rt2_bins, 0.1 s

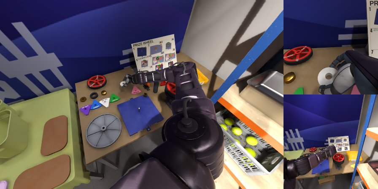R 578 -389 96, 45 48 -75, 73 -68 0, 31, tips 13 10 104, 13 68 105, 6 38 54, -8 35 49, -18 34 44. Base. Head -48 50. Camera 103 -61 638, 43 -48 -77, -74 -67 0

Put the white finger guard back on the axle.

0 114 122 137 129 129 120 206 128 128 128 128 128 128 128 128 128 128 128 128 128 128 128 128 128 128 128 128
